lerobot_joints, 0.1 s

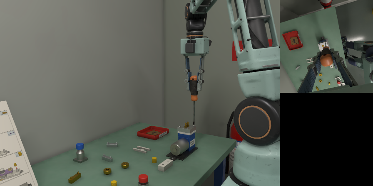R joints 17 10 -31 95 5 76 40, 345 -306 269, 0 -1 -100, -100 -2 0, 30. Torso joints 375. Base. Camera -69 605 402, 59 -79 -16, -80 -60 -2
{"j1.pos": 16.7, "j2.pos": 10.3, "j3.pos": -31.4, "j4.pos": 94.9, "j5.pos": 5.2, "j6.pos": 76.0, "j7.pos": 40.1, "grip.pos": 22, "t1.pos": 375.1, "forward.pos": 0.0, "left.pos": 0.0, "turn_left.pos": 0.0}

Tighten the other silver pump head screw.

{"j1.pos": 19.9, "j2.pos": 10.4, "j3.pos": -28.2, "j4.pos": 94.5, "j5.pos": 4.7, "j6.pos": 76.4, "j7.pos": 10.7, "grip.pos": 15, "t1.pos": 375.2, "forward.pos": 0.0, "left.pos": -0.1, "turn_left.pos": 0.0}
